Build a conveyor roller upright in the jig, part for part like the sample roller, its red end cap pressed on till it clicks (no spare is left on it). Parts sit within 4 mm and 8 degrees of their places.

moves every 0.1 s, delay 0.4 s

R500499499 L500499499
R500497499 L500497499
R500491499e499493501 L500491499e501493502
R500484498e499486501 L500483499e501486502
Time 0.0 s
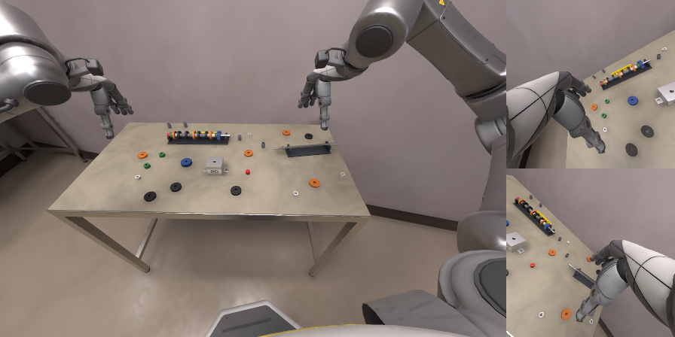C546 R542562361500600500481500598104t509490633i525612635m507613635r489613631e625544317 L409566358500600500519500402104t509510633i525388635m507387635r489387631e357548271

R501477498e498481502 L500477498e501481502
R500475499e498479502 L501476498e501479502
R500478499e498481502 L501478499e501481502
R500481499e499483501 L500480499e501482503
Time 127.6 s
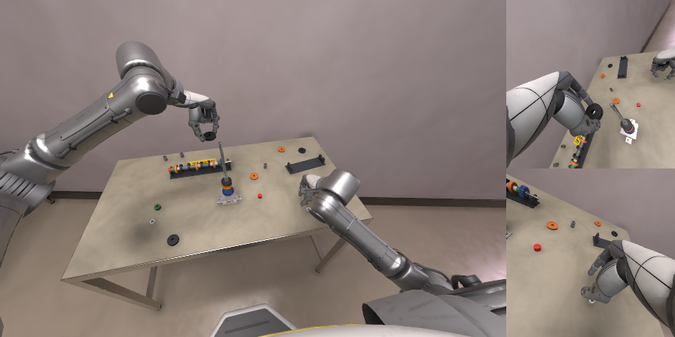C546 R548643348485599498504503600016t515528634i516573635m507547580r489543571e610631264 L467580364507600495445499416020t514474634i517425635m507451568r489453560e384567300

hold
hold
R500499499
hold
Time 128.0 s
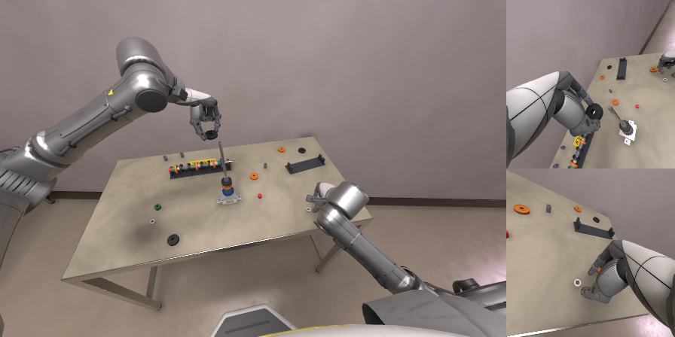C546 R561648344491600502525500597016t515528634i516573635m507547580r489543571e611632255 L469578363507600495445500416020t514474634i517425635m507451568r489453560e384566301

L501499498
L504500496
L507500493
L512500490
L514500489
L512500491
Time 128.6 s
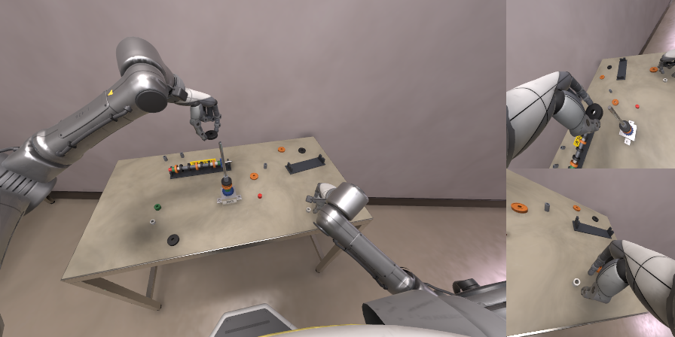C546 R561648344492600502525500597016t515528634i516573635m507547580r489543571e611632255 L469578363507600495445500416020t514474634i517425635m507451568r489453560e384566301

L508500493
L503501496
L500503498
L499506499
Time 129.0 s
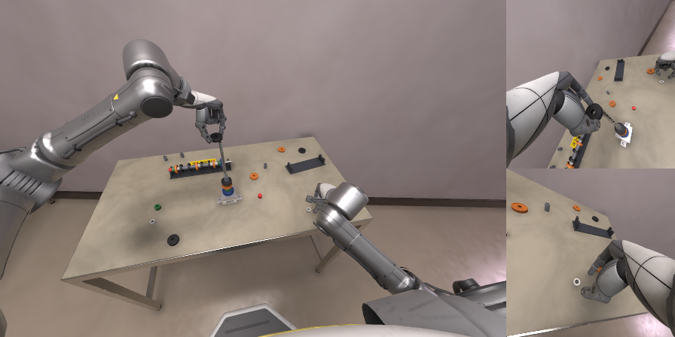C546 R561648344492600502525500597016t515528634i516573635m507547580r489543571e611632255 L474578360507600495445500416020t514474634i517425635m507451568r489453560e386567302

L499509499499500499500
L499514499498500496500
L498519499496500493500
L497524500493500489500
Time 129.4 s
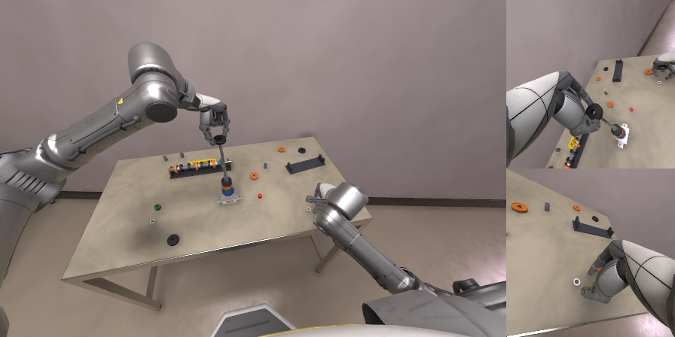C546 R561648344492600502525500597016t515528634i516573635m507547580r489543571e611632255 L476579359507600495445500416020t514474634i517425635m507451568r489453560e387568303

L497528501491500486500
L496530501491499486500
L497531501492499487500
L498536499495500491500
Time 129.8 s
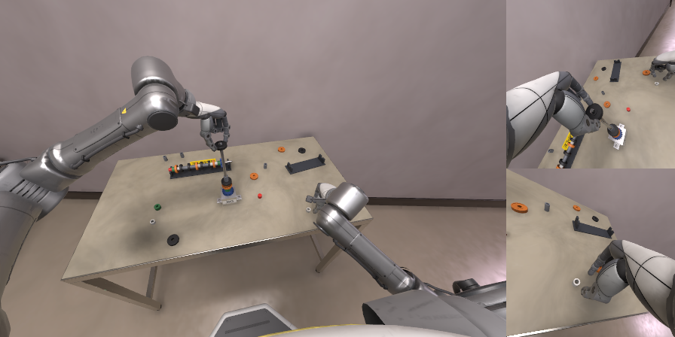C546 R561648344492600502525500597016t515528634i516573635m507547580r489543571e611632255 L476586358512599492445500416020t514474634i517425635m507451568r489453560e386573300

L499541499498500496500
L499540499
L499533499t501493499i500507499
L500520498500500500500t500498500i500502500
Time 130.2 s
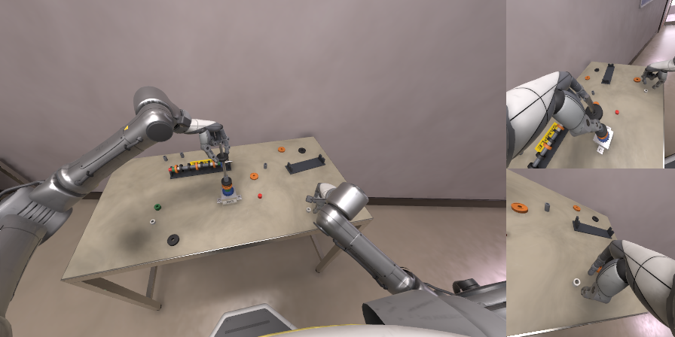C546 R561648344492600502525500597016t515528634i516573635m507547580r489543571e611632255 L475598359532592479445500416020t514474634i517425635m507451568r489453560e384586294

L500510499t500501500i500499500
L500503499
Lt500501500
Lt500501500i500499500
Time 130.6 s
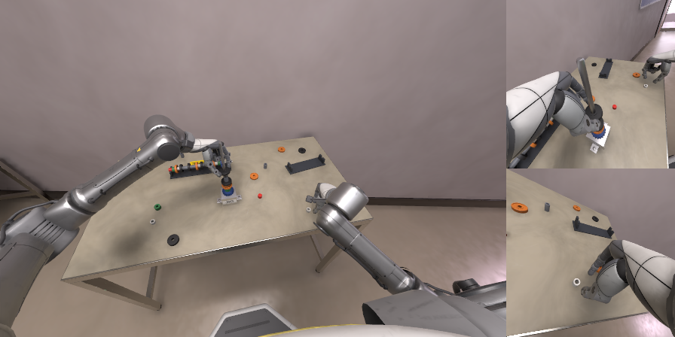C546 R561648344492600502525500597016t515528634i516573635m507547580r489543571e611632255 L475614359535591477445500416020t514474634i517425635m507451568r489453560e385596288

Lt499504500i500496500
Lt499505500i500494500m500501505r500502504
Lm500501506r500501506
Li500498500m500500506r500501506
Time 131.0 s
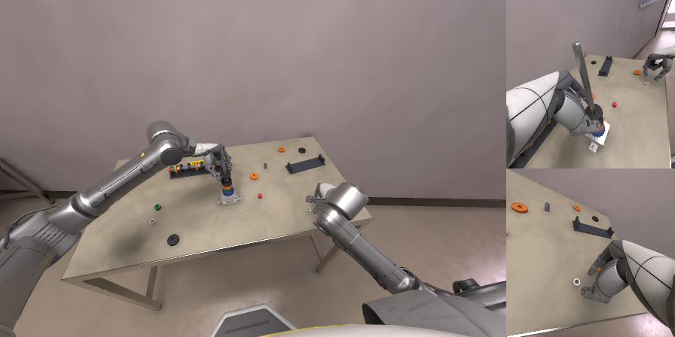C546 R561648344492600502525500597016t515528634i516573635m507547580r489543571e611632255 L475618359535591476445499416023t514476634i516423635m507451568r489453560e385597287

Lm500500507r500501506
R499500499 Lm500500506r500501505
R497504500 Lm500501505r500501504
R494510501
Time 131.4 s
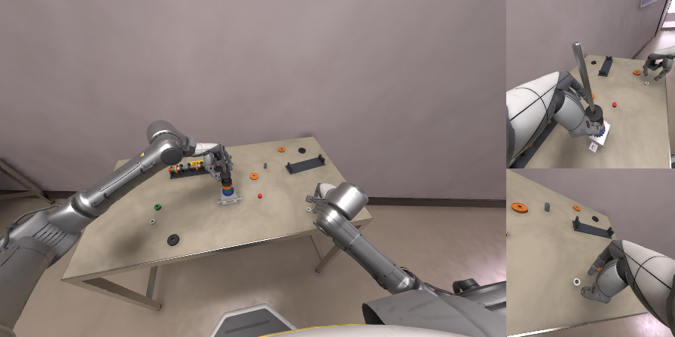C546 R561648344492600502525500597016t515528634i516573635m507547580r489543571e611632255 L475618359535591477445499416030t513481634i516417635m507452572r489455564e385597287

R492515501
R492517501500500500500
R494513500
R498507499
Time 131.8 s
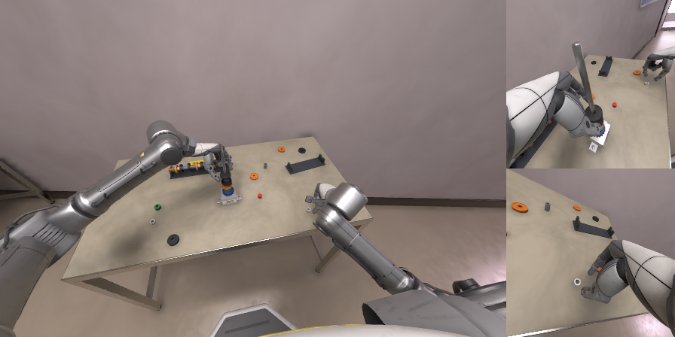C546 R561648344492600502525500597016t515528634i516573635m507547580r489543571e611633255 L475618359535591477445499416030t513482634i516417635m507453578r489456570e385597287

R500502499
hold
hold
Rt501502500 L496497502
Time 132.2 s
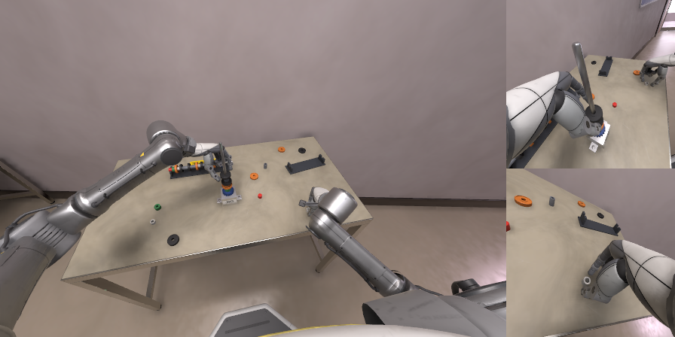C546 R557656345492600502525500597016t515528634i516573635m507547580r489543571e608635254 L475618359535591477445499416030t513482634i516417635m507453580r489456571e385597287

Rt501506500i500496500 L491495505
L481492511
Rt501506500i500496500 L473491514500499500500t500501500i500499500
Rt501506499i500496500 L471497504500495501500
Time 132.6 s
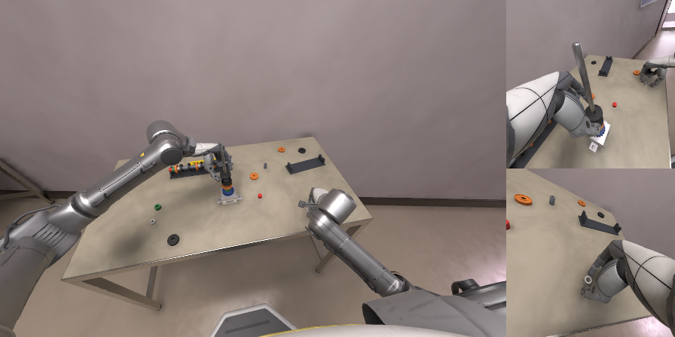C546 R557656345492600502525500597015t515528634i516573635m507547580r489543571e608635253 L475618359535591477445499416030t513482634i516417635m507453580r489456571e385597287

Rt501506499i500496500 L472505490501490504500
Rt501507499i500496500 L474514476501486506500
Ri501495500 L476519467501484506500
Rt500502499i501496499 L477521464501483506500
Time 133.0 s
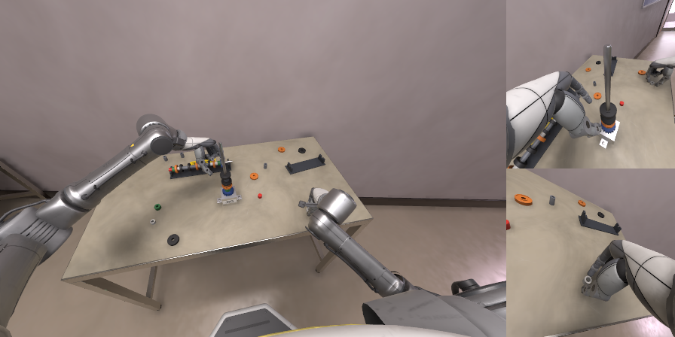C546 R557656345492600502525500597010t515532635i517569635m507547580r489543571e608635253 L468615363535591477446500416030t513482634i516417635m507453580r489456571e382593288

R500501499t501508497i502490496m500500498r500500498 L478522464500483507500
Rt501514495i502484494m500500496r500500497 L478522464500483507500
R500499499t501516495r500500497 L478522464500483507500
R500493499t501516495i502486495m500500497r500500497 L478522464500483507500
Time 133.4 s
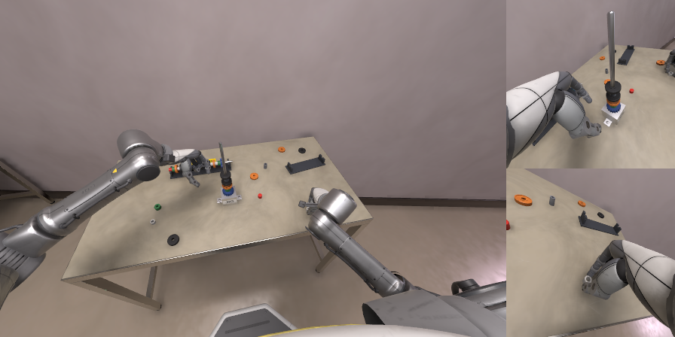C546 R557656345492600502525500597004t516536634i517567636m507547580r489543571e608635253 L455622353532594486466498406031t513482634i516416635m507453580r489456571e374597275

R500485500500499500500t501513496i502489496m500500497r500500497e504496510 L478522464500483507500
R496474501500497500500t500507498i501493498m500500497r500500497e505494518 L478522464500482507500
R489466503500493500500t500505499i501495499m500500497r500501497 L479522465500482507500
R476463507500488500500m500500497r500501497 L479522465500483508500
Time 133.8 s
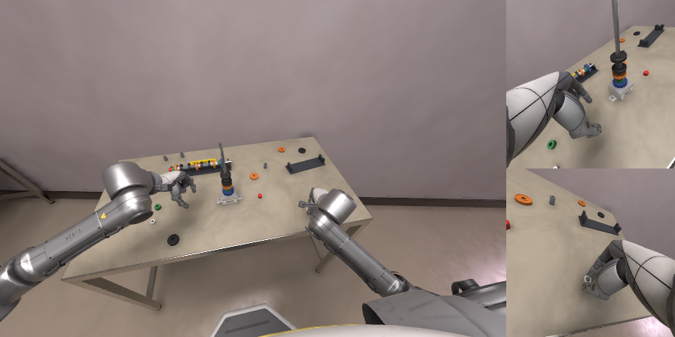C546 R557656345492600502525500597002t516537634i517564635m507547576r489543568e608635253 L445631339525597494492496400031t513482634i516416635m507453580r489456571e369604257

R465464511500483500500t500506498m500500497r500501497 L479522466500484507500
R460464512500481500500t501508498i501493498m500500497 L482518472500486506500
R460463512500481500500t501510497i501491497m500500497r500501498 L488513479500490505500
R459464512499481500500t501511496i502489496m500501497 L494507488500495503500
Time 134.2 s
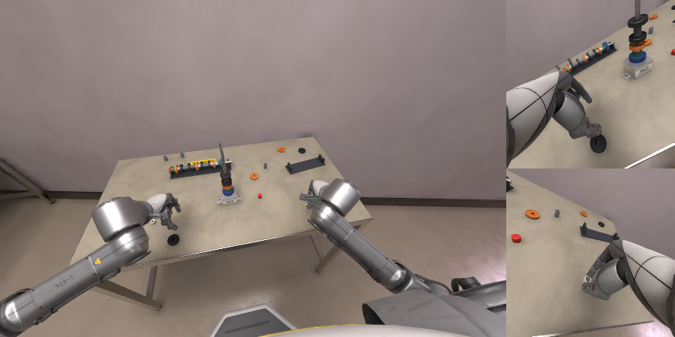C546 R554644346491600502517500598003t516537634i517565635m507548573r489544564e609633260 L434641324517599501519498402031t513482634i516416635m507453580r489456571e368612240

R459464512499481500500t501513496i502487496r500501499
R460464512500481501500t501514495i502486495r500501499
R460463512500480501500t501515495
R460464512500481501500t501516495i502485495
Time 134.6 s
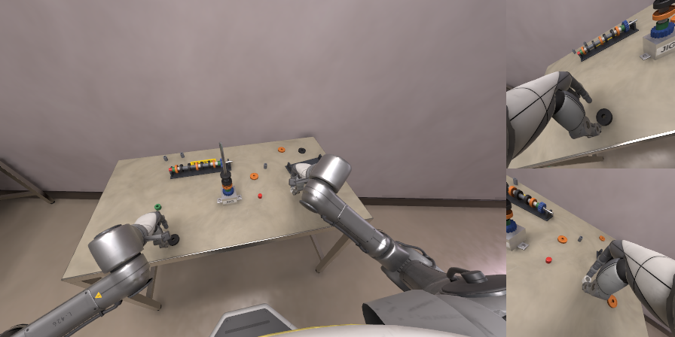C546 R539631351492600500493500600003t516537634i517565635m507548570r489545562e604629281 L428647314509599504536500407031t513482634i516416635m507453580r489456571e370616227

R459463512500481501500t501515495e483467545
R459463512500481501500t501515495e487460544
R460464512500481502500t501515495i503484494e481464538
R460464512500481502500t501515495
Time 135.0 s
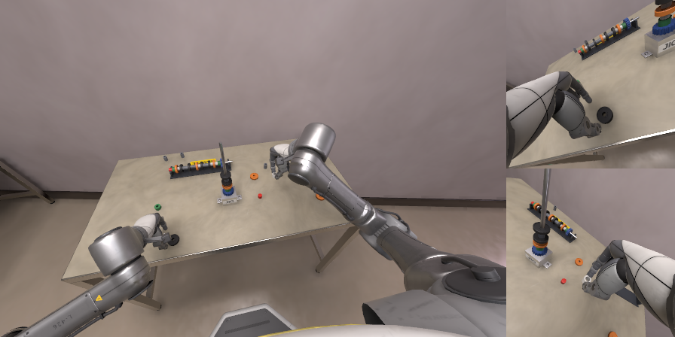C546 R519614356493600497461501592003t516538633i517564635m507549568r489546560e594621302 L427648313508600504537500407031t513482634i516416635m507453580r489456571e371617226

R460464512500481501500t501515495
R460464512500481502500t501515495
R462465510500483502500t501515495
R471471503500488501500t501515495
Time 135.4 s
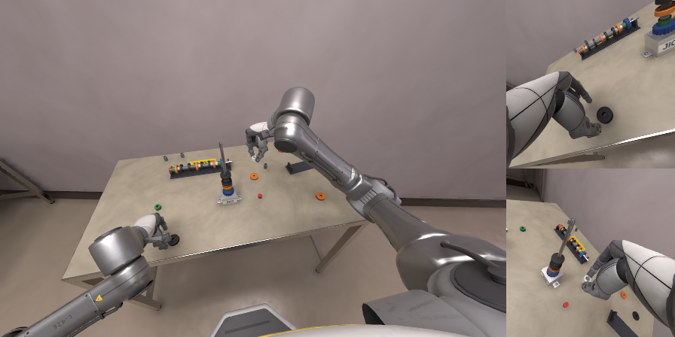C546 R501599362495600494437501577002t517538633i517564635m507549568r489546560e586606321 L427648313508600504537500407031t513482634i516416635m507453580r489456571e371617226

R481478496500493501500t501515495
R489486493t501513496i501487496
R495491493t501507498i501492498
Rt501506498i501494498
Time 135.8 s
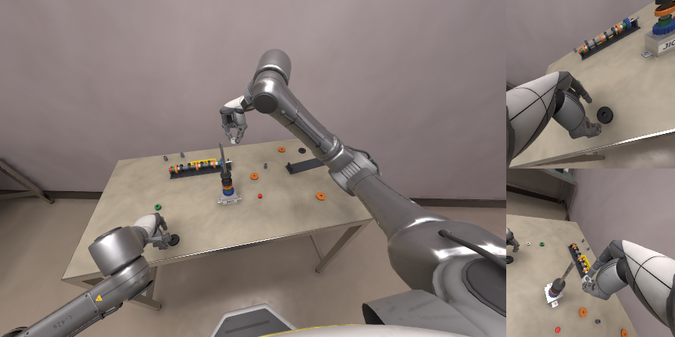C546 R484584366496600493419501558002t516538634i517564635m507549568r489546560e572592333 L427648313508600504537500407031t513482634i516416635m507453580r489456571e371617226

R500498498500500501500
Rt501506499m500500501
Rr500500501
hold
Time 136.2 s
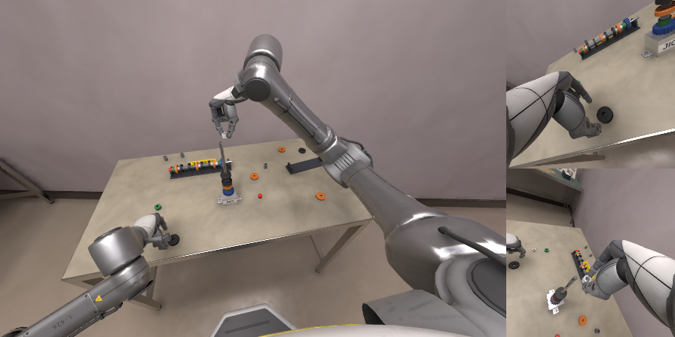C546 R480578364496600493416501555003t516537634i517565635m507549568r489546560e567587336 L427648313508600504537500407031t513482634i516416635m507453580r489456571e371617226

hold
hold
hold
hold
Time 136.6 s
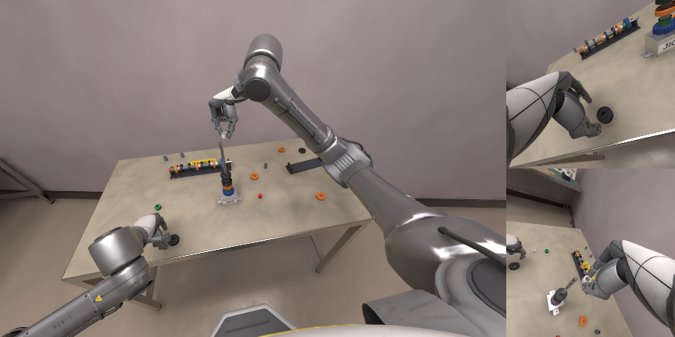C546 R480578364495600492416500555004t516537634i517565635m507548568r489546561e566587336 L427648313508600504537500407031t513482634i516416635m507453580r489456571e371617226

L502499500
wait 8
R499499495
R496500490e502497501
R495500488e504494502
R496500489e504494502
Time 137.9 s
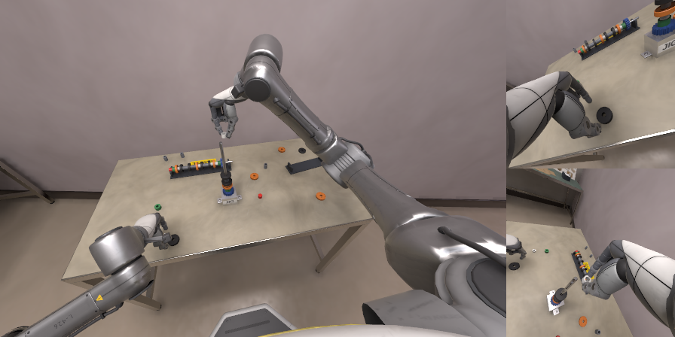C546 R480578364495600492416500555004t516537634i517565635m507548568r489546561e566587336 L427648313508600504537500407031t513482634i516416635m507453580r489456571e371617226

R498501494
R500503498
R501505499
R501507499
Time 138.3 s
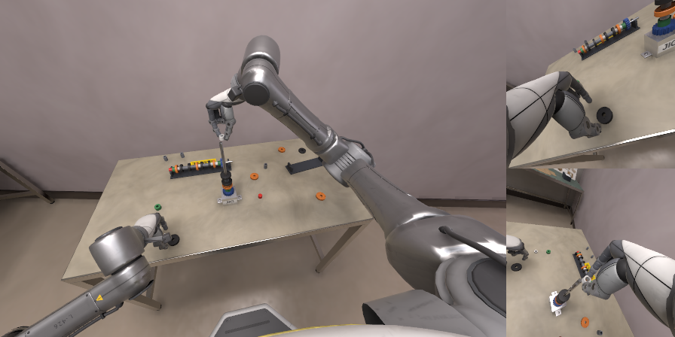C546 R478579361495600493416500555004t516537634i517565635m507548568r489546561e567585337 L427648313508600504537500407031t513482634i516416635m507453580r489456571e371617226

R501512499498500502500
R502517500495500504500
R503521501491500506500
R503525502488500508500
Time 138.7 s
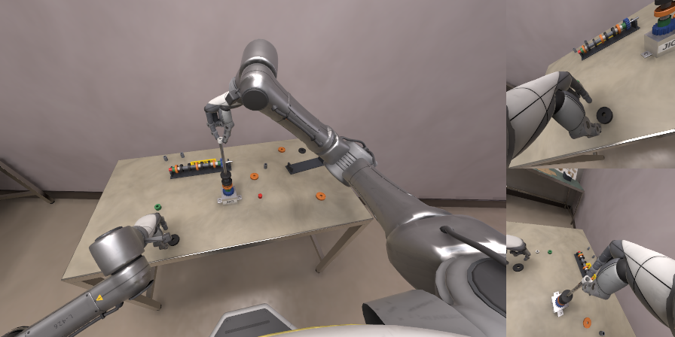C546 R477580359495600493416500555004t516537634i517565635m507548568r489546561e568586337 L427648313508600504537500407031t513482634i516416635m507453580r489456571e371617226

R503528502486500509500
R503529502487500509500t502507498i500494499
R503534501490500507500t502509497i501493498
R502537500494500504500t502511496i501491497r500500499
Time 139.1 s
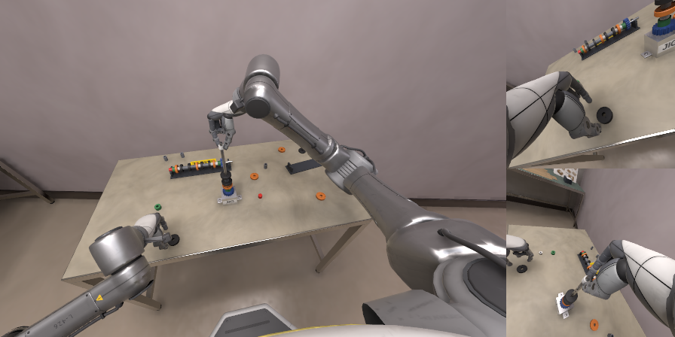C546 R477587359490598485416500555004t516537634i517565635m507548568r489546561e570592333 L427648313508600504537500407031t513482634i516416635m507453580r489456571e371617226

R501536499497501502500t502511496i502488496m500500499
R501532499t502509497i502490497
R501522499t500503499i500497499m499500500r500500501
R501511499501500500500t500499500i500501500m500500501r500500501
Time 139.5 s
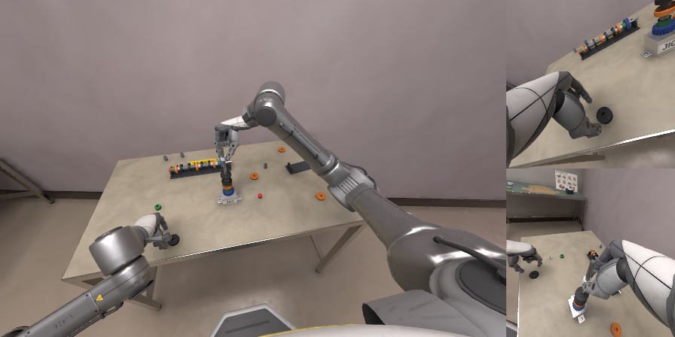C546 R477599360480593468416500554004t516537634i517565635m507548568r489546561e573603326 L427648313508600504537500407031t513482634i516416635m507453580r489456571e371617226

R501504499
Rt500499500i500501500
Rt500499500i500501500
Rt499497500i499503500
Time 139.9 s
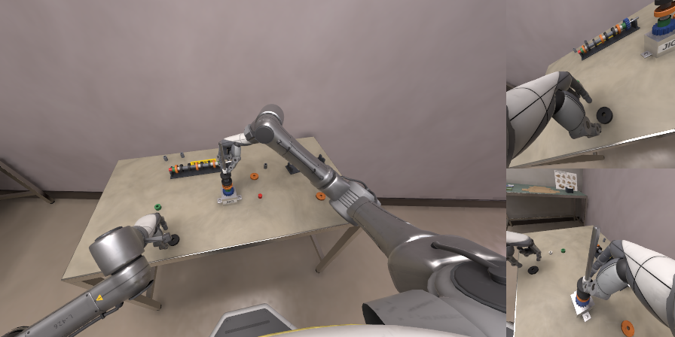C546 R477614360477590464416500555003t516538633i517565635m507549568r489546560e575611321 L427648313508600504537500407031t513482634i516416635m507453580r489456571e371617226

Rt499495500i499505500m500500502r500499503
Rt499495500m499501504r500499505
R501498500i500502500m499499507r500499506
R503496503m500499504r500499506
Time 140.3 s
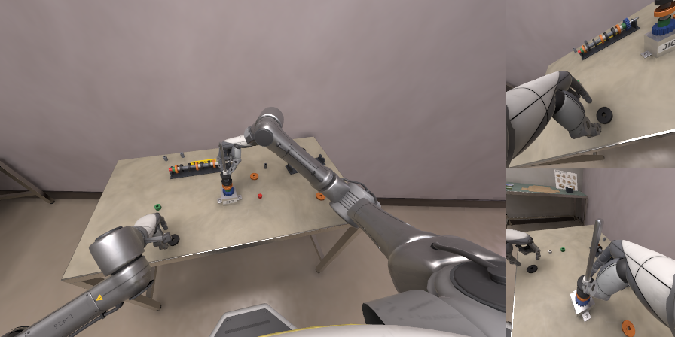C546 R477616360477591465416500555006t516536634i517567635m507549569r489546561e575611320 L427648313508600504537500407031t513482634i516416635m507453580r489456571e371617226

R507494508t500499501m500497505r500498505
R513492517m500499504
R518492524500501500500t500497500i500502500
R520498525501504499500t499494500i500505500m500500502r500500501
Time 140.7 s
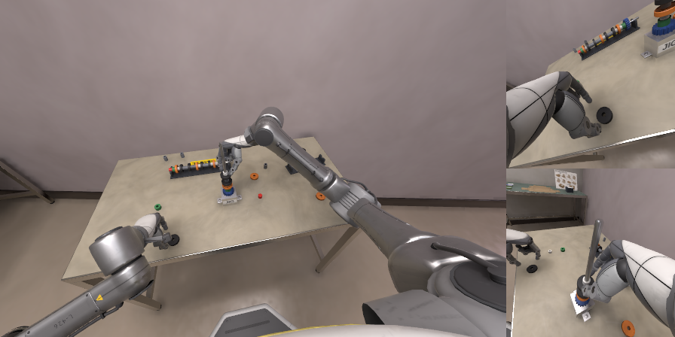C546 R477616360477591465416500555013t515531634i516572635m507549571r489545565e575611320 L427648313508600504537500407031t513482634i516416635m507453580r489456571e371617226

R520507522503508497500t499491500i500509500m500501502
R518517517504512495500t499490500i500510500
R517524514504515494500
R516527513505516493500
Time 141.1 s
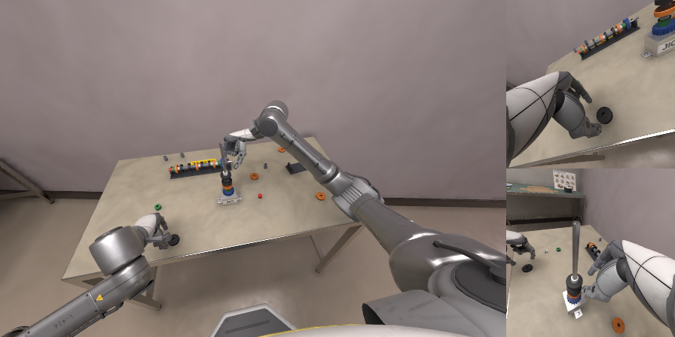C546 R482613367477591465417500555014t515529634i516573635m507546578r489543571e577607323 L427648313508600504537500407031t513482634i516416635m507453580r489456571e371617226

R516527513505516493500e501515487
R516527512505516494500t500499500
R516528512505517493500
R515527512506516493500
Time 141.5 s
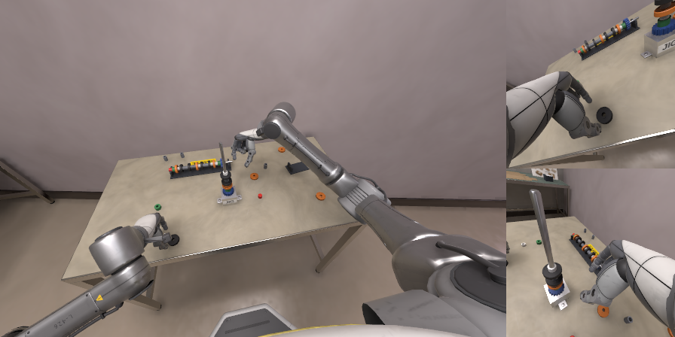C546 R490620376478594472427503568030t513519634i516583636m507547580r489543571e581609320 L427648313508600504537500407031t513482634i516416635m507453580r489456571e371617226

R515527512506516493500
R515528513505516493500
R514527512505515494500
R511520509504512495500
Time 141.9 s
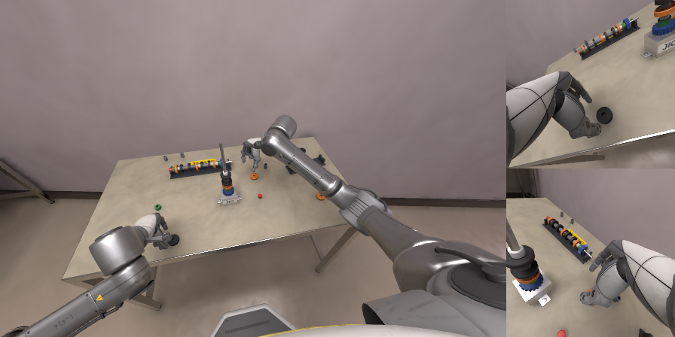C546 R497632383482597484446504584032t513518634i516584636m507547580r489543571e582615315 L427648313508600504537500407031t513482634i516416635m507453580r489456571e371617226

R508514506503509496500
R504507503502505498500
R501502500
hold
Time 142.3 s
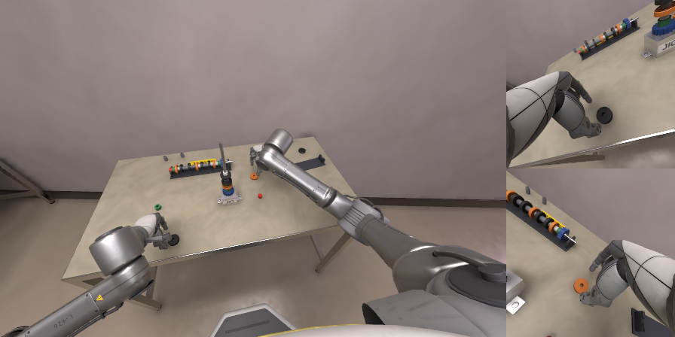C546 R504644389489599494467502595032t513518634i516584636m507547580r489543571e580620310 L427648313508600504537500407031t513482634i516416635m507453580r489456571e371617226

hold
R498505498
R495511498
R493515497
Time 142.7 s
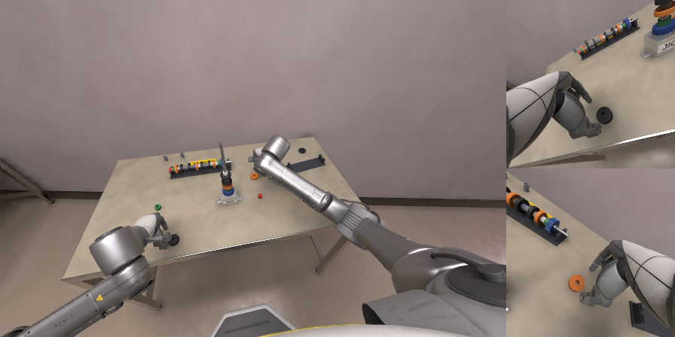C546 R506648391492600497476501597032t513518634i516584636m507547580r489543571e579622309 L427648313508600504537500407031t513482634i516416635m507453580r489456571e371617226

R493517497t500502500i500498500
R496513498t501505500i500495500
R498507498t501508500i500491500
Rt502510500i500489500
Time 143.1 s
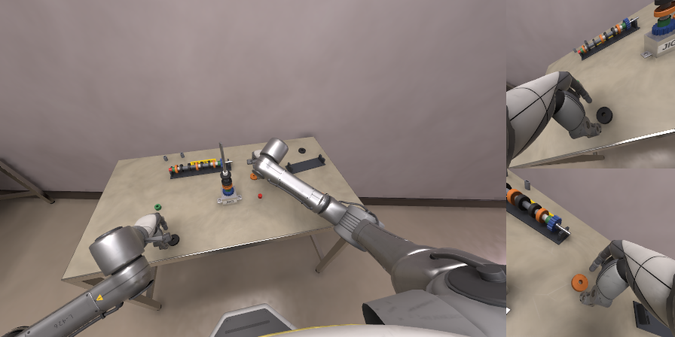C546 R504651391492600497476501597032t513518634i516584636m507547580r489543571e578623308 L427648313508600504537500407031t513482634i516416635m507453580r489456571e371617226

R501501499t502510500i500488500
Rt500501500i500495500
Rt500503499i501494498m500500499r500500499
Rt500508498i501490497m500500497r500500497
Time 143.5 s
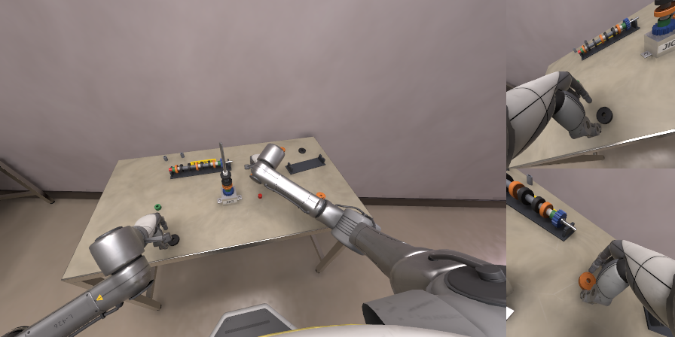C546 R503656390492600498476500597024t514523634i516579636m507547580r489543571e576625307 L427648313508600504537500407031t513482634i516416635m507453580r489456571e371617226

Rt501511497i502488496m500500496
R501499499t500511498i501489498r500500497
R501494499t501512498i502488498m500500497r500500497
R502486499t500512498i501488498m500500497r500500497
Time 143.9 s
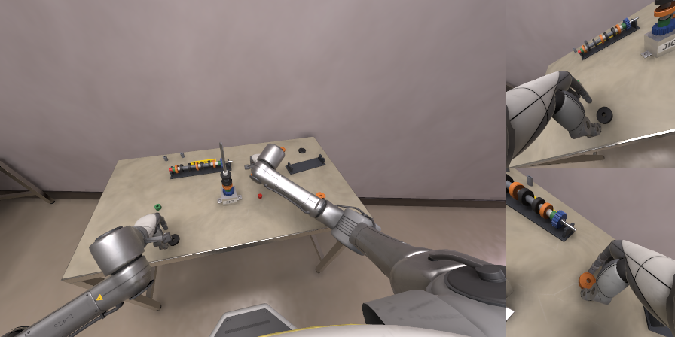C546 R503656391491600498475500597021t514524634i516577636m507547579r489543571e576625307 L427648313508600504537500407031t513482634i516416635m507453580r489456571e371617226

R501474498500498500500t500512497m500500497r500500497
R499463495500495500500t501512497m500500497r500501497
R495456491500491500500t501512497m500500497r500501497e507484516
R490452487500487500500t501511498m500500497r500501497e506480519
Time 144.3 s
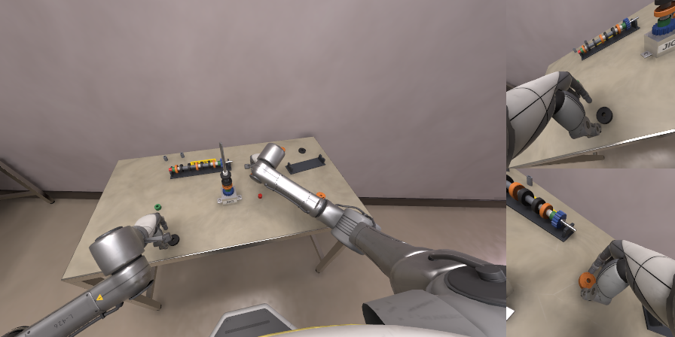C546 R503656390492600498476500597020t514525634i516576635m507547576r489544567e576624307 L427648313508600504537500407031t513482634i516416635m507453580r489456571e371617226

R486451485500485500500t501511498m500500497
R486451485500484500500t501511498m500501497r500501498
R486452485499484500500t501512498
R486452485499484500500t501512498m500501499r500502499
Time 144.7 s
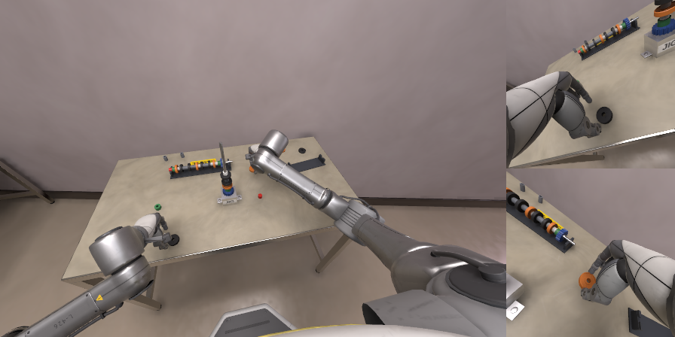C546 R501639388492600497466500594020t514525634i516576636m507547571r489544563e578620311 L427648313508600504537500407031t513482634i516416635m507453580r489456571e371617226

R486451484499484500500t501512498
R486451484499485500500t500512497
R486451484499485500500t500512497
R486451485500484501500t500512497
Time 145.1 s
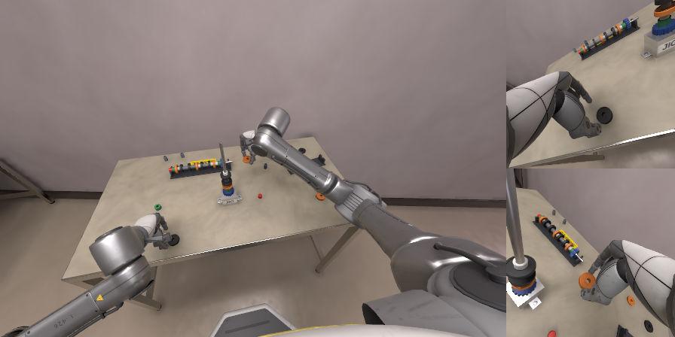C546 R495619381493600496445500584020t514525634i516576636m507548568r489546561e578611319 L427648313508600504537500407031t513482634i516416635m507453580r489456571e371617226

R486452485500484501500t500511498
R487456485499486500500t500511498
R488466485499491500500t500511498
R491476486499495500500t500512498
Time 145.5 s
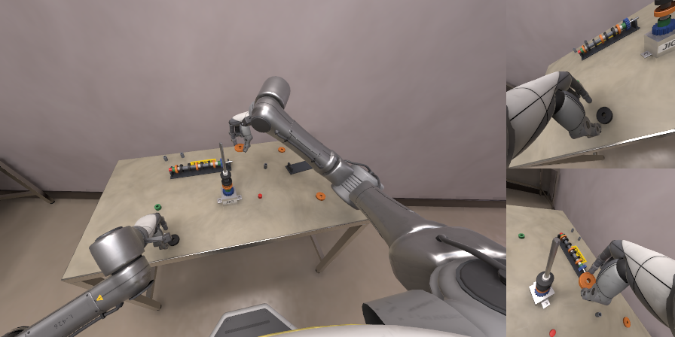C546 R489600375494600494430500571020t514525634i516576636m507548568r489547560e575600328 L427648313508600504537500407031t513482634i516416635m507453580r489456571e371617226

R494485489t500512497
R496491493t500512497
R499495496t500512497
Rt500512498
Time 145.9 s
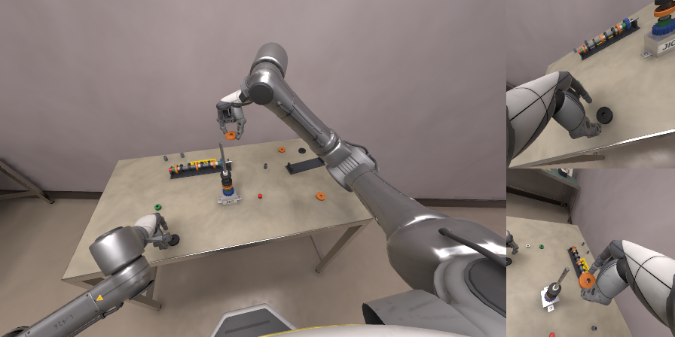C546 R483582368496600493417500556021t514525634i516575636m507548568r489547560e570589335 L427648313508600504537500407031t513482634i516416635m507453580r489456571e371617226

R501499499t500512498
Rt500512498
Rt500512497
Rt500512497
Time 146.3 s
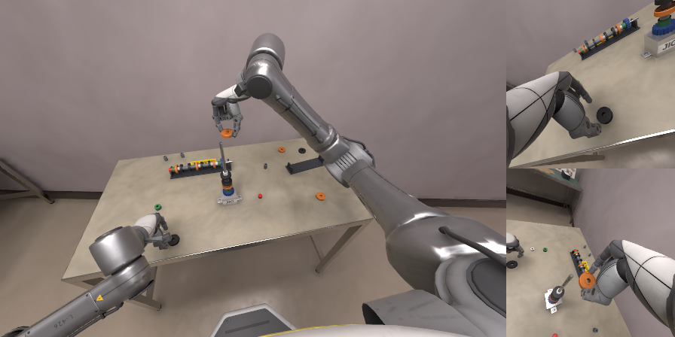C546 R481578366496600493416501555021t514525634i516576636m507548568r489547560e568586336 L427648313508600504537500407031t513482634i516416635m507453580r489456571e371617226

R501499498t500512497
R499499495t500512498
R496500491t500512498
R493500487t500512498
R491500484t500512497e498498501
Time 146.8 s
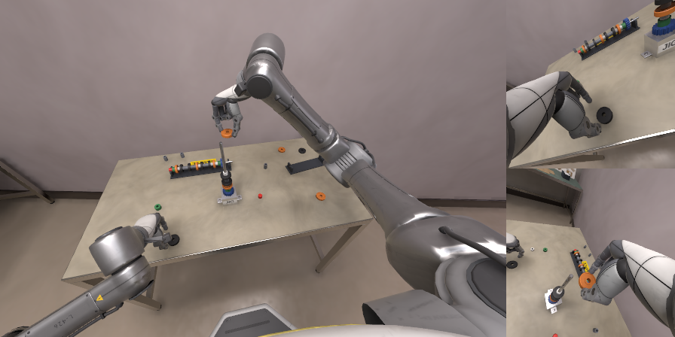C546 R481578366496600492416501555021t514525634i516576636m507548568r489547560e568586336 L427648313508600504537500407031t513482634i516416635m507453580r489456571e371617226

R492499486t500512497e503494503
R495500490t500512497e504493503
R498501494t500512498e503497501
R500503497t499512498
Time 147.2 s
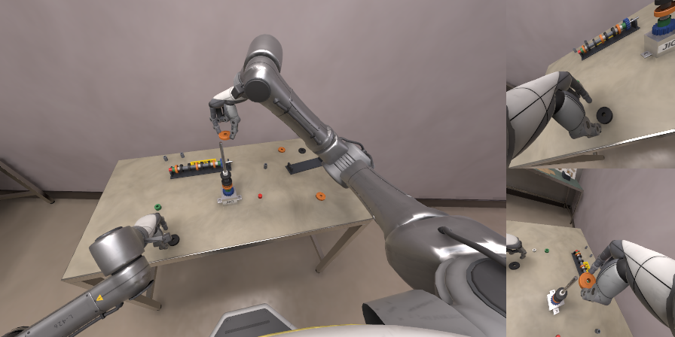C546 R479579363496600493416501555021t514525634i516576636m507548568r489547560e566587336 L427648313508600504537500407031t513482634i516416635m507453580r489456571e371617226

R501506499t499512498
R501509499499500501500t499512497
R502515500496500503500t499512497
R503522501492500506500t499512497
